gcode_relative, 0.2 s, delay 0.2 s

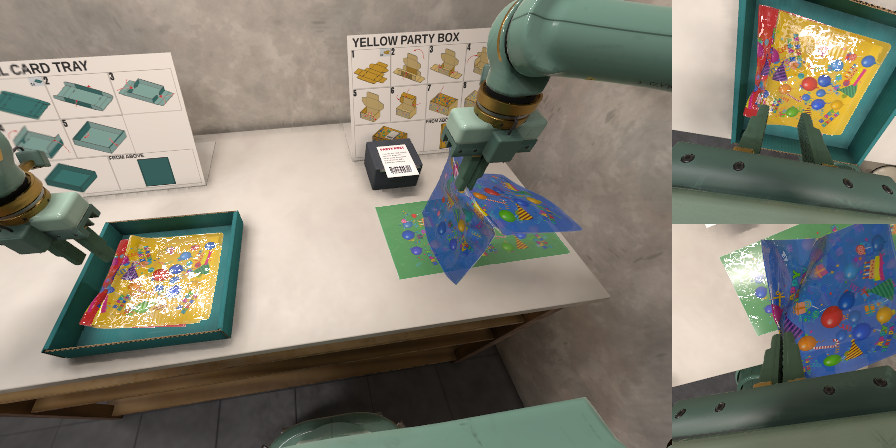R 459 -265 980, 0 -2 -100, -6 -100 2, 2. L 448 355 910, 0 0 -100, -2 -100 0, 36. Base. Head -8 53. Camera 170 -11 1292, 60 -8 -80, -14 -99 0

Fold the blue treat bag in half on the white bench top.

T1 G91 G1 X-0.5 Y48.0 Z-8.0 A0.0 B0.0 C-0.2 S2.3
T2 G91 G1 X0.4 Y0.2 Z-2.4
